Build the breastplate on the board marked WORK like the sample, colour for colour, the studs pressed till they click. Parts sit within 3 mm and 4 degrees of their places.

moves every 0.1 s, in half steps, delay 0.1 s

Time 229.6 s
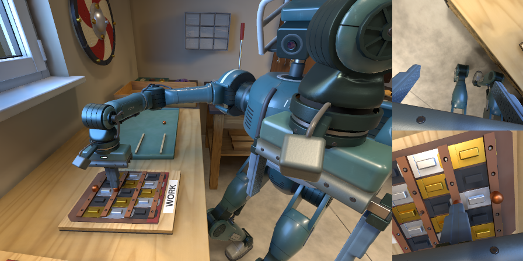C527 R442601357500600500400500503000e461558428 L533553291499600499441500581110e606511284

R500498500
hold
hold
hold
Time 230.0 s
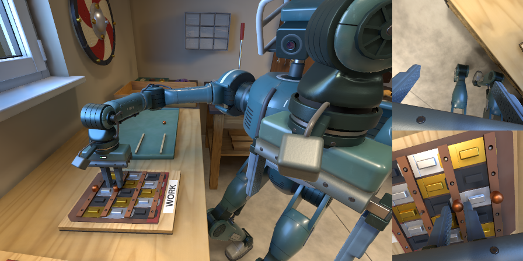C527 R442601357500600500400500502023e461558428 L532553291499600500441500581110e606510284

hold
R500502500
R500510500
R500518500
R500518500
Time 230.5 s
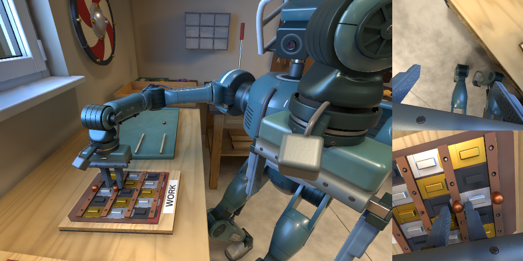C527 R442602357500600500400500503023e461558428 L532553291499600499441500581110e606510284

R500514500
R500508500
hold
hold
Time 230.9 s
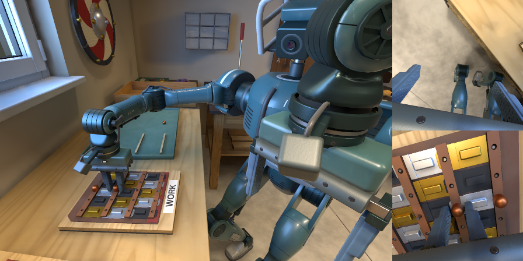C527 R442605357500600500400500503023e461560429 L532553291499600499441500581110e606510284

R500500500500500500477
hold
hold
hold
R500498500
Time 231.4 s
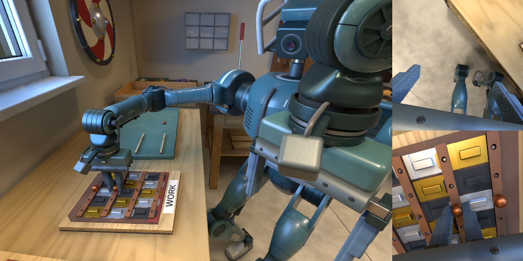C527 R442605357500600500400500503016e461560429 L532553291499600500441500581110e606510284

R500496500
R500494500
hold
hold
R500500500
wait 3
R500500500500500500511
hold
hold
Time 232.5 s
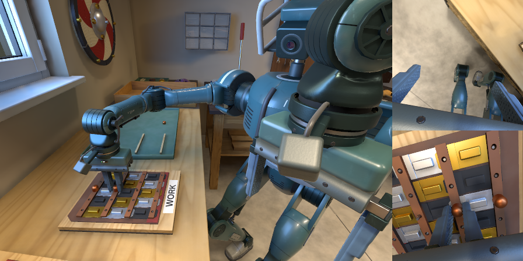C527 R442605357500600500400500503017e461560429 L532553291499600499441500581110e606510284

hold
R500496500
R500486500
R500472500
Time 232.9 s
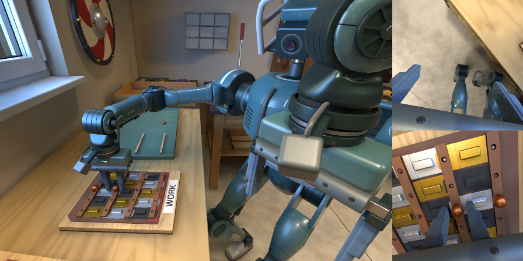C527 R442605357500600500400500503027e461559429 L532553291499600499441500581110e606510284

R500462500
R503460511
R511464540500504500500
R520472571500506500500
